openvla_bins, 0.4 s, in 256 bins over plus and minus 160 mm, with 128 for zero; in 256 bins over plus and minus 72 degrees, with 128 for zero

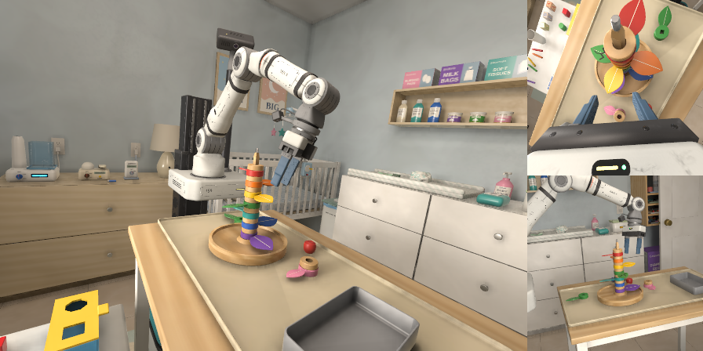R 45 13 611, -40 89 19, 42 -1 91, 62. Base. Camera 320, 10 -98 -16

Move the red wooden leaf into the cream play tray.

95 76 143 127 170 126 144 128 128 128
